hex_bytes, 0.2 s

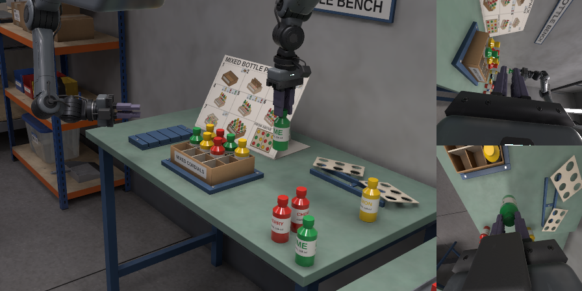R 193 456 1426, 1 100 0, 79 -1 61, 25. L -247 535 1630, 100 0 5, 0 -100 0, 14. Base. Camera 704, 1 37 93, 100 -3 0

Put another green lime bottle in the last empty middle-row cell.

9D76FF7B6800800800D71800800800800800800DA8800800800
